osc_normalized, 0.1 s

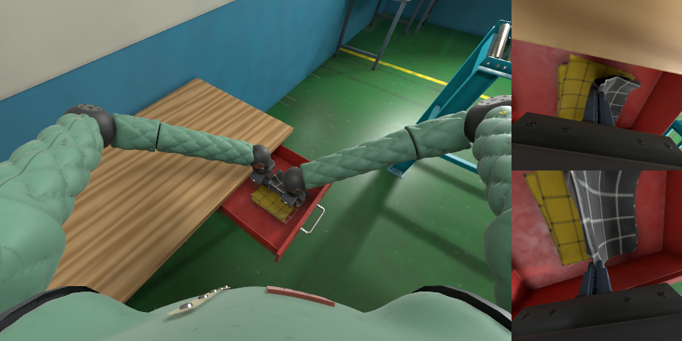R 562 -159 761, 14 -11 -98, 76 -62 18, 3. L 658 -45 762, 11 -16 -98, 76 -62 19, 2. Base. Head 0 54. Camera 138 -2 1584, 58 0 -82, 0 -100 0

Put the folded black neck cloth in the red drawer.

[-0.037, 0.029, -0.039, -0.011, -0.024, -0.002, 1.00, -0.033, 0.030, -0.042, -0.010, -0.006, 0.001, 1.00, 0.000, 0.000, 0.000, 0.000, 0.000]
